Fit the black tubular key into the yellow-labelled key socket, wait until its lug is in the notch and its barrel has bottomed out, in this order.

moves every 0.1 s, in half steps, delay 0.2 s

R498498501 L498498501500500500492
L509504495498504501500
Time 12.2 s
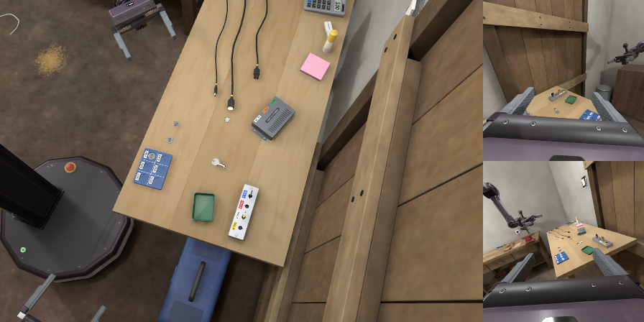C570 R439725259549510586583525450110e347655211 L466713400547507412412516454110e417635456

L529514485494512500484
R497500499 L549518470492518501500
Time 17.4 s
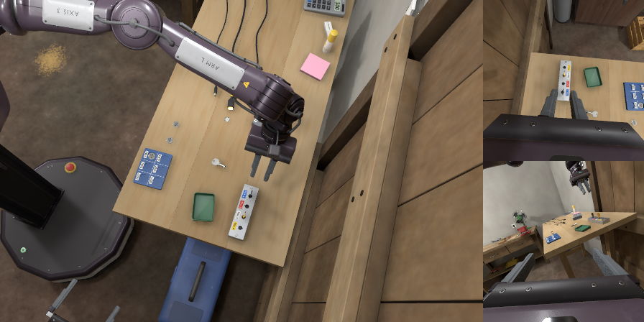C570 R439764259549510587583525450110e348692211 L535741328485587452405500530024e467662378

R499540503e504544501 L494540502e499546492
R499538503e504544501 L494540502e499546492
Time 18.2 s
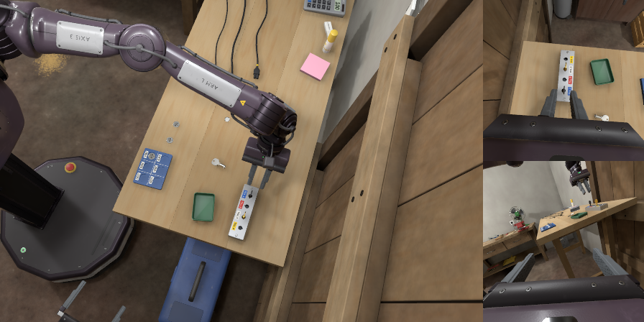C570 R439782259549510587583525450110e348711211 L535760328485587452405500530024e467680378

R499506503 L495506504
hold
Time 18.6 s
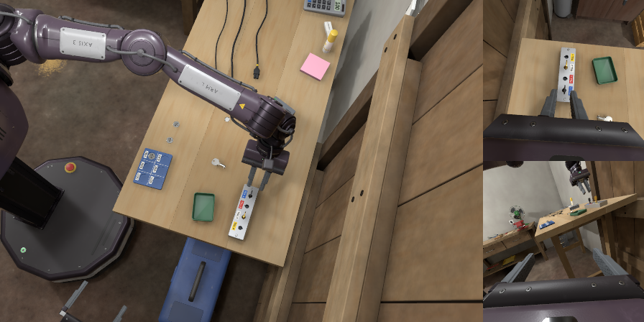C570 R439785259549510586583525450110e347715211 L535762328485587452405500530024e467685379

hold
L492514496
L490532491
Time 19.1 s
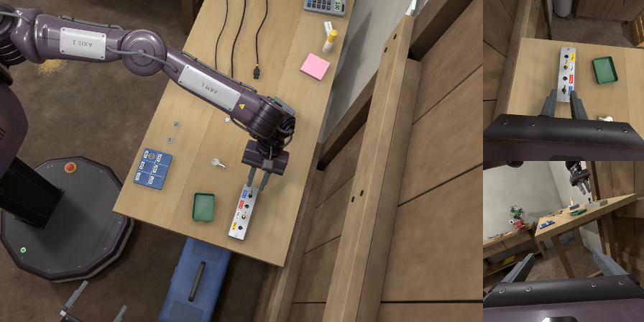C570 R439785259549510586583525450110e347715211 L534764328485587452405500530024e467686378

L492534490
L494526494
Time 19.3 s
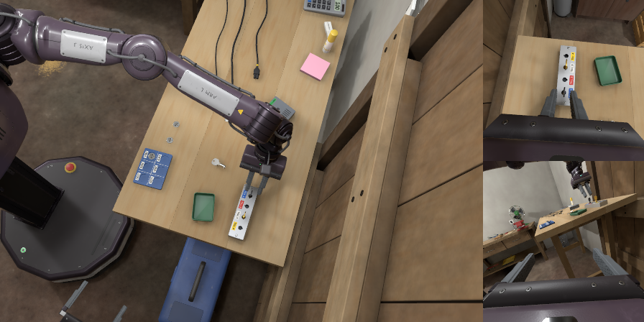C570 R439785259549510586583525450110e347715211 L534768326485587452405499530024e467688377

L493514498
L494504502
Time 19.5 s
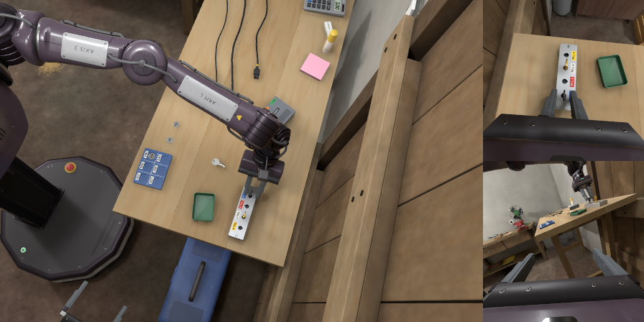C570 R439785259549510586583525450110e347715211 L533773324485587452405500530024e467691376

hold
L495498504499500498476
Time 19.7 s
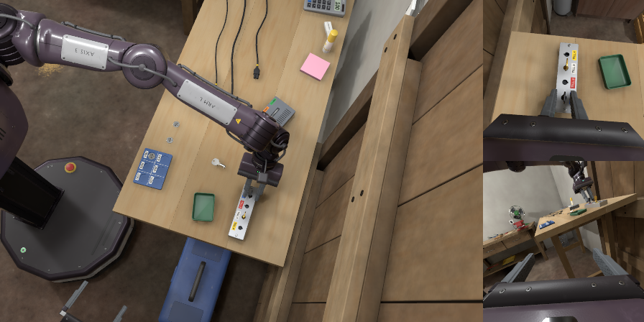C570 R439785259549510586583525450110e347715211 L533775324485587452405499530024e467692375

hold
hold
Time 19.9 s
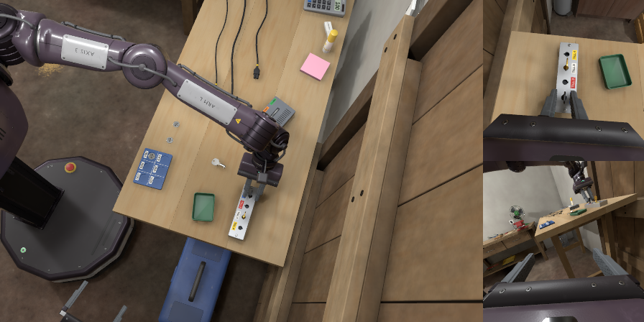C570 R439785259549510586583525450110e347715211 L533775324485587452405500530024e467692375

L496498501
hold
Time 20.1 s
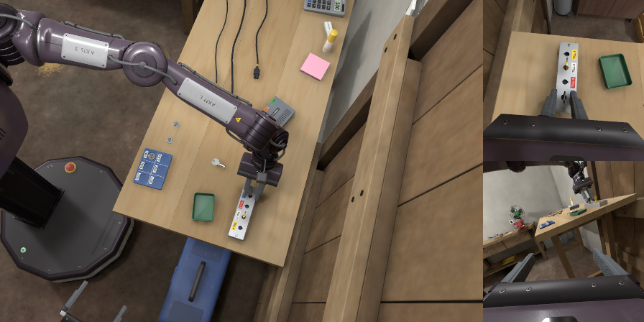C570 R439785259549510586583525450110e347715211 L533775324485587452405500530022e467692376

hold
hold
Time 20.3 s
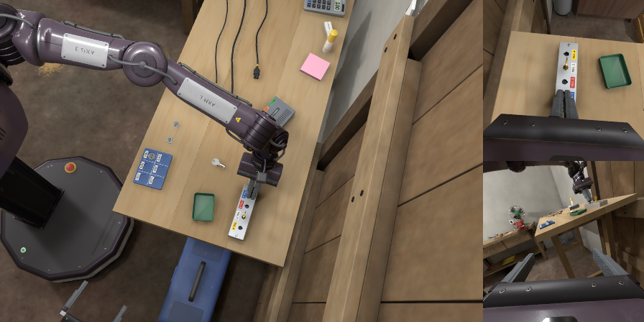C570 R439785259549510586583525450110e347715211 L533775324485587452405500530002e467692376

hold
L498482501
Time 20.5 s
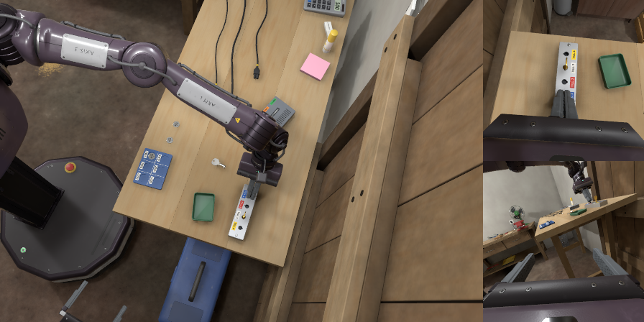C570 R439785259549510586583525450110e347715211 L533775324485587452405500530001e467692376

L500470500500498500500
L500470500500490500500
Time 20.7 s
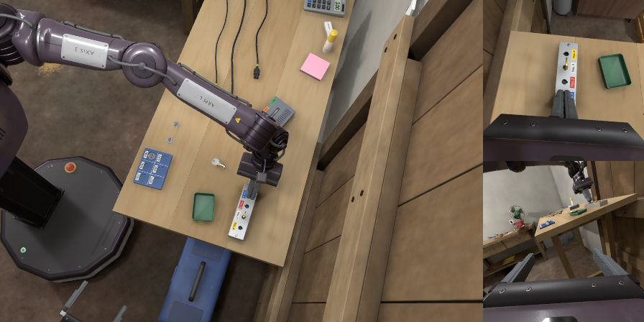C570 R439785259549510586583525450110e347715211 L533774324485587453405500530001e467692376

L500478500497482499500
L496482501498472501500
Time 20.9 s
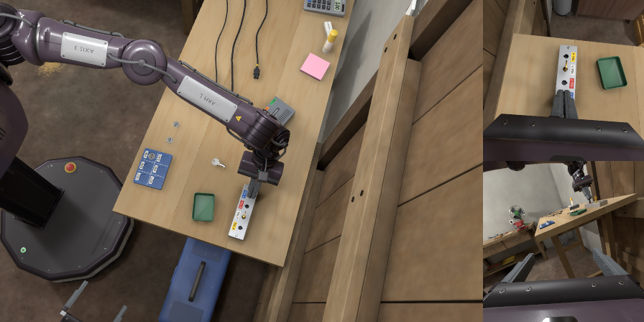C570 R439785259549510586583525450110e347715211 L533771324485587453404499528001e467690376

L496478499500464500500
L494476496500464500500
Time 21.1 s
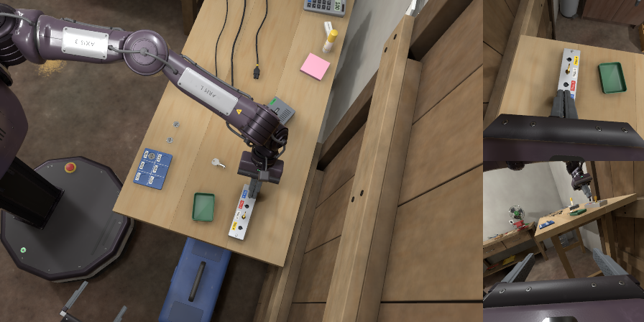C570 R439785259549510586583525450110e347715211 L533769323490587451402500520001e468688380

L494476494500464500500
R498498501 L493480487500464500500
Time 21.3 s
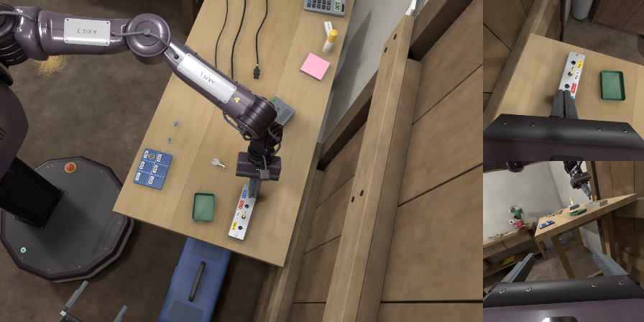C570 R439785259549510587583525450110e347715211 L533766323497587450400500506001e468688388

L495482485499464498500e496518529
L494486483499464498500e499516520
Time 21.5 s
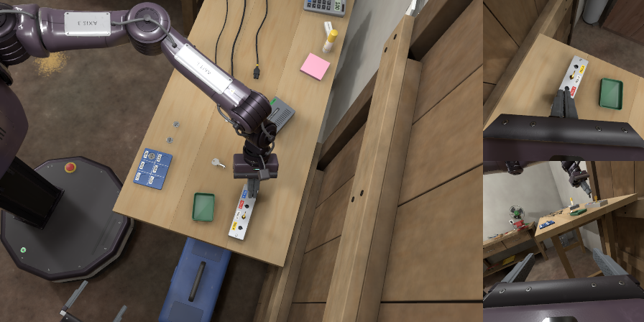C570 R439785259549510587583525450110e347715211 L533764322504587450400500492001e467688395

L493490481498464501500
L493492479498464501500
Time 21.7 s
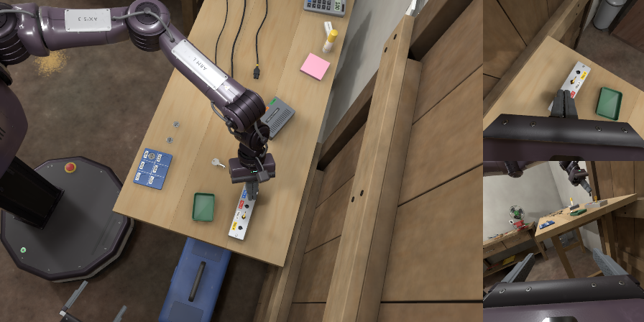C570 R439785259549510586583525450110e347715211 L532762320511587451402500478001e466689399

L493492479500464500500
L493494479500464500500
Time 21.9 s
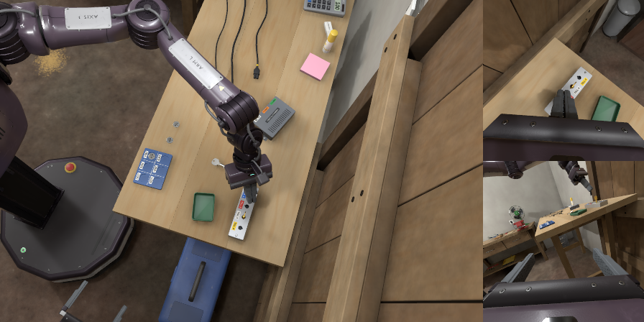C570 R439785259549510587583525450110e347715211 L532762317517586453406500465001e466690401

L491498482500464500500
L491498482500464500500
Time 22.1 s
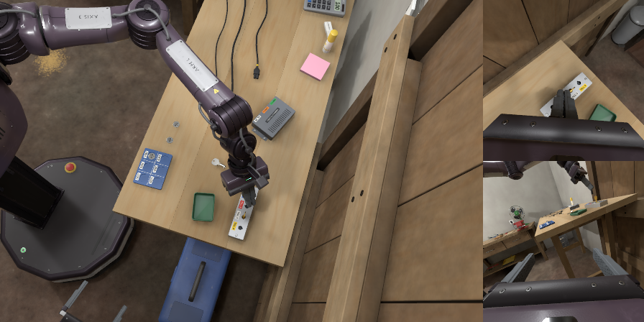C570 R439785259549510587583525450110e347715211 L531761315524586456412500452001e466691402

L491498480500464500500
L491500480500464500500
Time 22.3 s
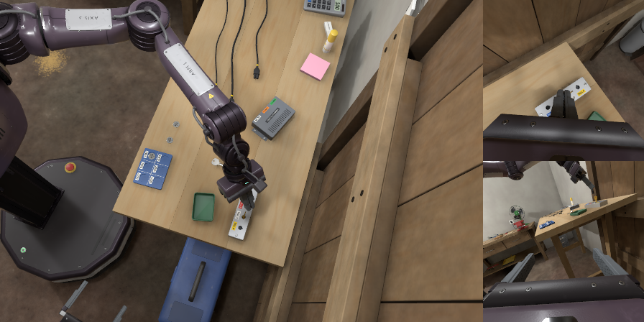C570 R439785259549510586583525450110e347715211 L531761313530587460420500440001e466692401

L493502479500464500500
L493504479500464500500
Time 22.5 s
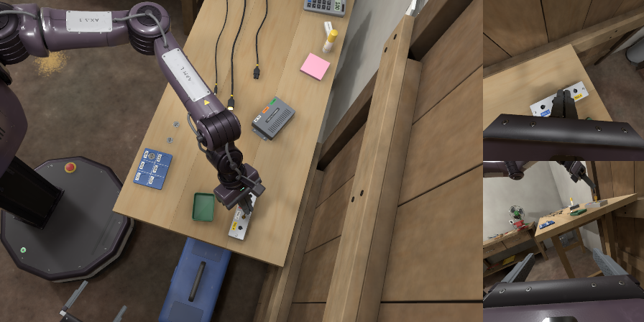C570 R439785259549510586583525450110e347715211 L530761310535587464429499430001e466693399

L491504482502464499500
L492506484502464499500
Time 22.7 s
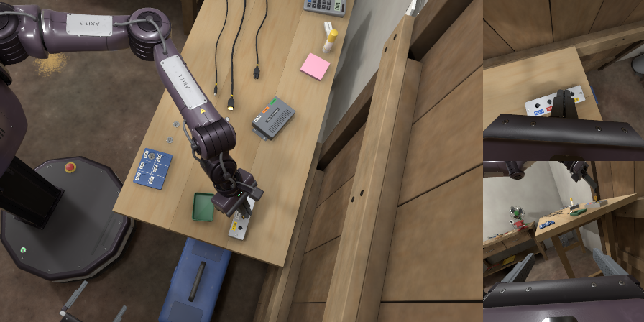C570 R439785259549510586583525450110e347715211 L529761308539587469439499420001e467693396

L493510486499466498500
L493522486499470498500
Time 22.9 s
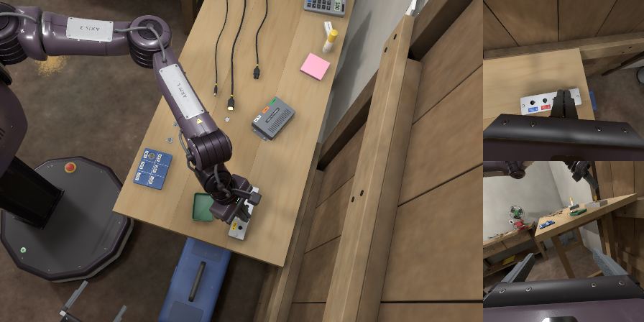C570 R439785259549510586583525450110e347715211 L529762305543587476451500413001e467694391

L493532487500478500500
L495532493500488500500
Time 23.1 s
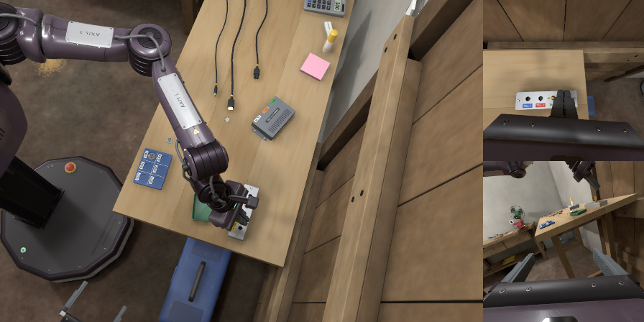C570 R439785259549510586583525450110e347715211 L528764303547586481463500407001e467695387

L497524499
L498512501
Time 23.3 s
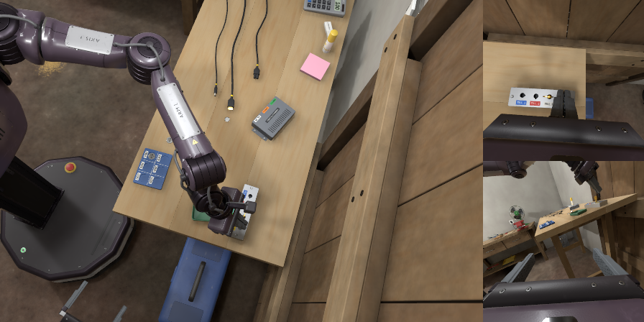C570 R439785259549510586583525450110e347715211 L527768302548587485469500405001e467697383

L499502503500500500500
hold
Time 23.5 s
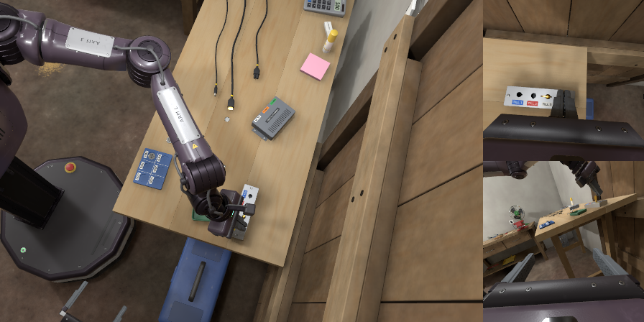C570 R439785259549510586583525450110e347715211 L527770301548586485470500405001e467698381

hold
hold
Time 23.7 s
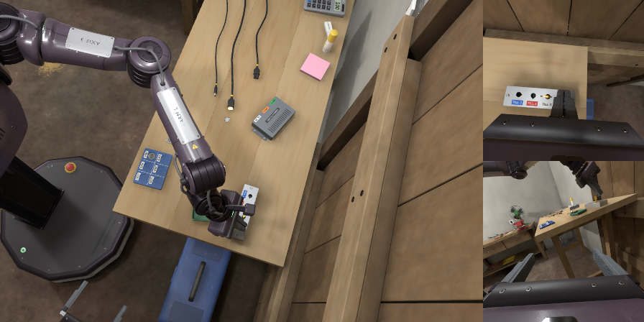C570 R439785259549510586583525450110e347715211 L527770302548587485470500405001e467699381

hold
L498498505
hold
L498498505
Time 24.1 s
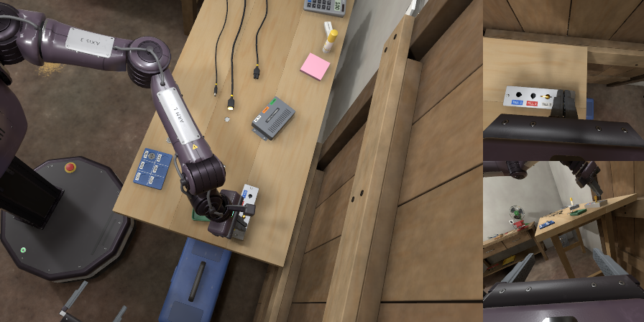C570 R439785259549510586583525450110e347715211 L527770301548587485470500405001e467699381

L497498503
hold
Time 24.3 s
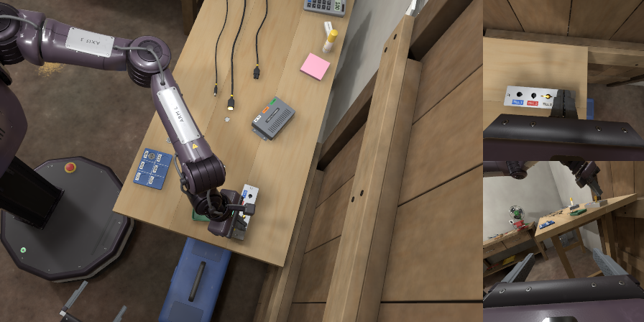C570 R439785259549510586583525450110e347715211 L527770302548587485470500405001e467699381

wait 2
L499502503
L499506503
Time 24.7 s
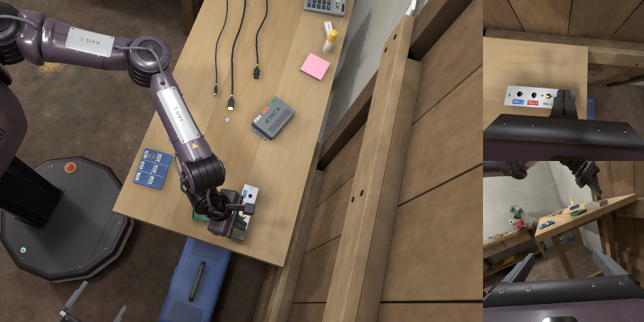C570 R439785259549510586583525450110e347715211 L527770302548587485470500405001e467699382

L499510503
L499510503
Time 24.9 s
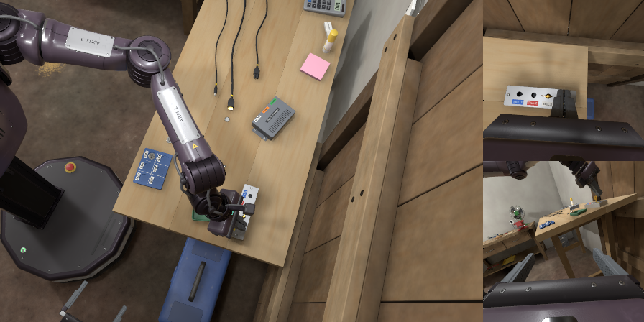C570 R439785259549510586583525450110e347715211 L527771302548587485470500405001e467699382

L499508503
L499510503
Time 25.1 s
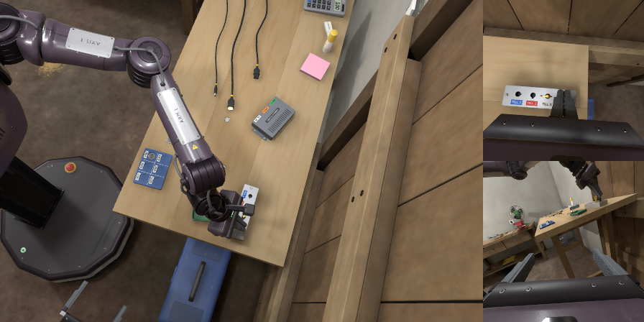C570 R439785259549510586583525450110e347715211 L527772302548587485470500405001e466699381

L499512503
L499508503
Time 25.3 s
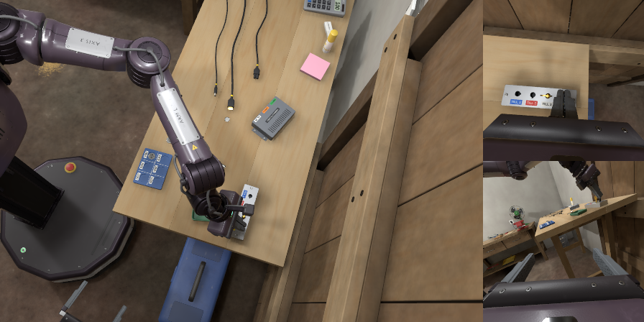C570 R438785259549510586583525450110e347715211 L527773302548587485470500405001e466700381

L499506503
L499506503
